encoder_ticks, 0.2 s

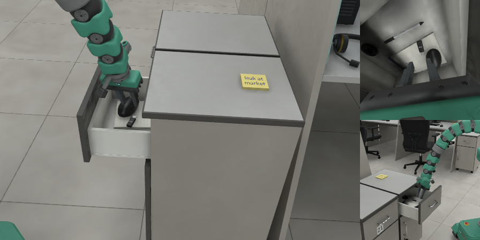R joints -31 27 30 17 17 5 -77, 661 -28 607, 32 7 -95, -51 86 -10, 32. Torso joints 321. Camera 116 -801 1263, 56 56 -61, 73 -68 4
1701,2352,2384,2239,2247,2103,1168,32,321

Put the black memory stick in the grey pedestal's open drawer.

1670,2323,2426,2240,1955,2113,1388,32,321
